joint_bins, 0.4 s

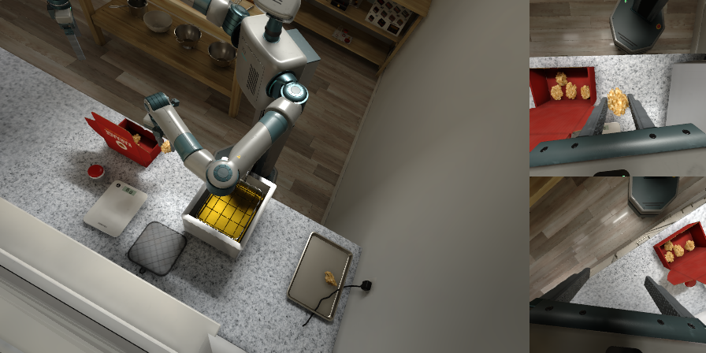R joints 110 44 -105 71 -77 94 -146, 705 -405 337, 0 0 -100, 15 99 0, 128. L joints 85 29 -83 111 -92 96 -58, 546 93 197, -1 0 -100, -65 76 1, 47. Torso joints 852. Base. Camera 677 741 1214, -38 -30 -87, -85 49 20

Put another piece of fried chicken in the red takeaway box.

128 128 128 128 128 128 128 255 118 81 119 73 111 116 105 90 128 128 128 128
